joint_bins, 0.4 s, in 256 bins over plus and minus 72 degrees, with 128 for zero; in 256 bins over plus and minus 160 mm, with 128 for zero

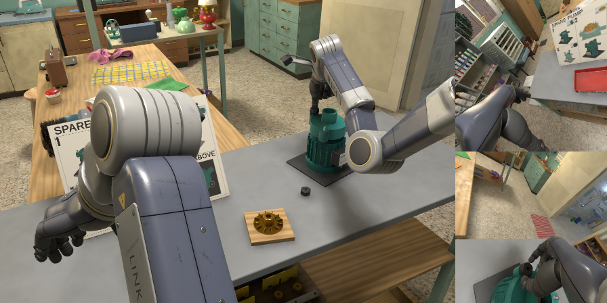R joints 19 44 27 75 -37 -82 29, 483 -573 186, 2 2 -100, 19 -98 -1, 17, tips 15 24 124, 15 69 125, 6 44 70, -10 41 64, -21 39 58. L joints 50 66 -56 107 47 -99 35, 513 240 329, 0 0 -100, -100 -3 0, 96, tips 15 12 123, 21 -106 124, 4 -106 125, -13 -107 122, -28 -104 102. Torso joints 662. Base. Camera 224 432 667, 42 -73 -53, -88 -47 -4

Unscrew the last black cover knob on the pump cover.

129 154 131 80 91 102 215 23 128 135 128 128 124 128 128 127 131 128 128 129 128 129 129 128 128 128 128 128 128 128 255 128 128 128 128 128 128 128 128 128 128 128 128 128 128 128 128 128 128 128
